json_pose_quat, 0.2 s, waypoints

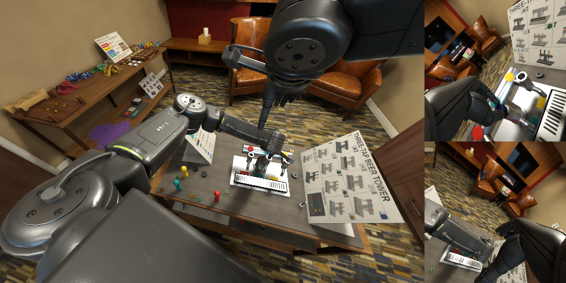R 408 55 569, 0 0 -100, 100 0 0, 81, tips 13 -10 103, 18 89 104, 3 90 105, -11 90 102, -24 88 86. L 578 -15 229, 0 0 -100, -99 14 0, 4, tips 13 -29 104, 13 -52 105, 6 -38 53, -9 -36 47, -18 -35 42. Base. Camera 122 38 774, 56 32 -77, 49 -87 0
{"right": {"position": [0.408, 0.055, 0.569], "rotation": [0.001, -0.707, -0.707, 0.001], "gripper": 0.081, "thumb": [0.013, -0.010, 0.103], "index": [0.018, 0.089, 0.104], "middle": [0.003, 0.090, 0.105], "ring": [-0.011, 0.090, 0.102], "little": [-0.024, 0.088, 0.086]}, "left": {"position": [0.578, -0.015, 0.229], "rotation": [0.001, 0.655, -0.755, -0.001], "gripper": 0.004, "thumb": [0.013, -0.029, 0.104], "index": [0.013, -0.052, 0.105], "middle": [0.006, -0.038, 0.053], "ring": [-0.009, -0.036, 0.047], "little": [-0.018, -0.035, 0.042]}, "base": [0.000, 0.000, 0.000]}

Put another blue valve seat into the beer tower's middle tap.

{"right": {"rotation": [0.000, -0.707, -0.707, 0.001]}, "left": {"position": [0.576, -0.013, 0.226], "rotation": [0.034, 0.655, -0.755, 0.030], "gripper": 0.000, "thumb": [0.014, -0.041, 0.100], "index": [0.015, -0.041, 0.101]}}
